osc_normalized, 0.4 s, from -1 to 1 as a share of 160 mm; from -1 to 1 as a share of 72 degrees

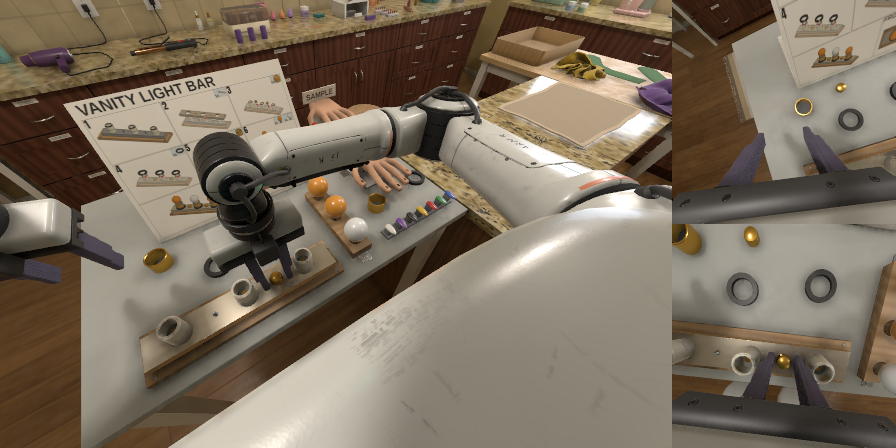R 371 -53 905, 0 0 -100, -1 -100 0, 36. L 499 199 990, 33 7 -94, -18 -97 -13, 70. Base. Head -32 52. Camera 134 -40 1331, 53 -33 -78, -53 -85 0

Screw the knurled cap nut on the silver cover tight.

[-0.001, -0.001, -0.002, -0.002, 0.000, 0.654, 0.44, 0.000, 0.000, 0.000, 0.000, 0.000, 0.000, -0.09, 0.000, 0.000, 0.000, 0.000, 0.000]
